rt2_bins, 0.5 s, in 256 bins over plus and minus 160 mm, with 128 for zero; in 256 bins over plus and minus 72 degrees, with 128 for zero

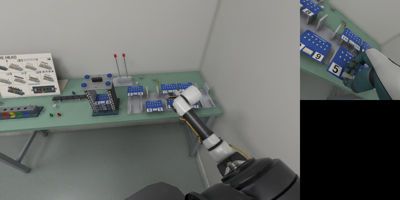R 468 -449 112, 5 -2 -100, 89 -44 5, 9, tips 15 33 125, 24 57 126, 6 58 125, -10 43 56, -22 42 51. Base. Head -28 45. Camera 64 -57 713, 62 -32 -72, -47 -88 -1

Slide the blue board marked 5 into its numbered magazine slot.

0 130 133 129 127 128 128 255 128 128 128 128 128 128 128 128 128 128 128 128 128 128 128 122 221 151 128 128
